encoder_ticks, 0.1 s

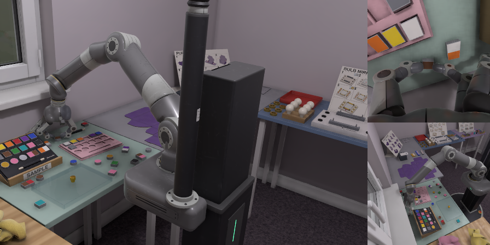R joints 16 53 18 75 -35 52 -66, 771 -72 14, 18 -4 -98, 49 87 6, 19, tips 0 -24 158, 30 121 161, 0 19 160, -30 119 162. Torso joints 657. Base. Camera -504 877 756, 50 -78 -39, -83 -56 7
2233,2650,2251,2906,1645,2637,1299,19,0,-24,158,30,121,161,0,19,160,-30,119,162,657,0,0,2048

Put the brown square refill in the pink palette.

2233,2650,2251,2907,1645,2637,1299,16,0,-23,157,30,119,161,0,17,160,-30,121,160,657,0,0,2048
